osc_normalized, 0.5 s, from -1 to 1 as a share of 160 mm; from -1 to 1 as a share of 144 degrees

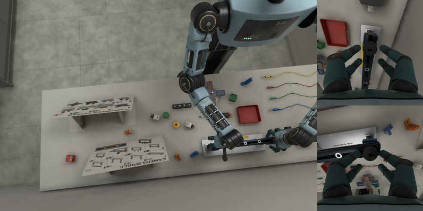R 523 -139 210, 0 0 -100, -11 -99 0, 40, tips 18 -28 131, 19 28 131, -19 28 131, -19 -28 131. L 537 151 210, -1 0 -100, 99 13 -1, 40, tips 19 28 131, 19 -28 131, -19 -27 131, -19 28 131. Base. Camera 565 -458 1315, -23 3 -97, 9 100 1

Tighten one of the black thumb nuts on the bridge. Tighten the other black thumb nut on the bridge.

[0.062, -0.094, 0.000, 0.000, 0.002, 0.400, 0.29, 0.000, 0.000, 0.000, 0.000, 0.000, 0.000, 0.000, 0.000, 0.000, 0.000, 0.000, 0.000, 0.078, 0.088, -0.001, 0.001, -0.001, 0.411, 0.28, 0.000, 0.000, 0.000, 0.000, 0.000, 0.000, 0.000, 0.000, 0.000, 0.000, 0.000, 0.000, 0.000, 0.000, 0.000]
